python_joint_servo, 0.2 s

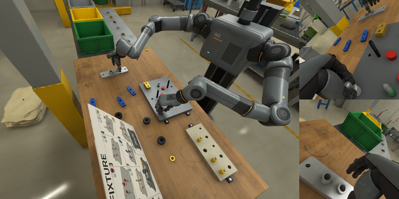R joints 50 68 -55 93 53 -108 130, 582 -443 56, 1 0 -100, -17 -98 0, 68, tips 17 4 124, 27 89 125, 6 89 125, -16 89 121. L joints 47 44 -50 111 53 -63 18, 576 14 57, 4 -2 -100, -66 75 -4, 7, tips 17 -33 123, 24 -57 124, 6 -56 124, -13 -53 121. Torso joints 603. Base. Camera 929 263 626, -45 -46 -76, -77 63 7
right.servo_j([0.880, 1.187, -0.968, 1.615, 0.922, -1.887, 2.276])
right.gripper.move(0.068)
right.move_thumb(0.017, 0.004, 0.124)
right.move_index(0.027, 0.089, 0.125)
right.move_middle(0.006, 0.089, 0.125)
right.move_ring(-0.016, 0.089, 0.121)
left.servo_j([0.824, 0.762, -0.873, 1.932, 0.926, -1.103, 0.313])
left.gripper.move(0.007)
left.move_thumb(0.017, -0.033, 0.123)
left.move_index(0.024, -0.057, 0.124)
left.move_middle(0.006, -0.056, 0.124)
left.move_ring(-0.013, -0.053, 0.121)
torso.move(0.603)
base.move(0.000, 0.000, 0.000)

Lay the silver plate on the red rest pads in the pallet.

right.servo_j([0.880, 1.181, -0.971, 1.606, 0.919, -1.882, 2.274])
left.servo_j([0.821, 0.757, -0.878, 1.922, 0.923, -1.096, 0.310])
left.gripper.move(0.000)
left.move_thumb(0.017, -0.040, 0.122)
left.move_index(0.025, -0.055, 0.124)
left.move_middle(0.006, -0.054, 0.124)
left.move_ring(-0.013, -0.052, 0.121)
